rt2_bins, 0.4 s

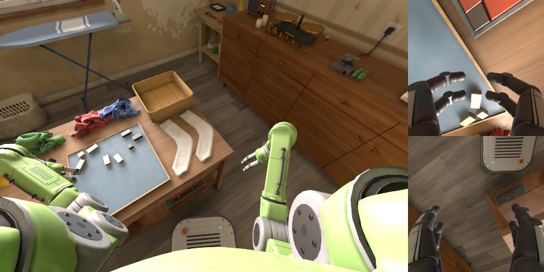R 360 -284 71, 0 0 -100, 0 100 0, 126, tips 18 -74 147, 18 74 147, -18 74 147, -18 -74 147. L 371 596 48, 8 -1 -100, 6 100 0, 34, tips 18 25 130, 18 -25 131, -18 -25 130, -18 25 130. Base. Camera 102 -4 742, 55 -4 -84, -8 -100 0

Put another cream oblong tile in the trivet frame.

0 128 128 128 128 128 128 0 128 128 128 128 128 128 128 128 128 128 128 128 186 117 128 129 134 70 187 128 128 128 128 128 128 128 128 128 128 128 128 128 128 128
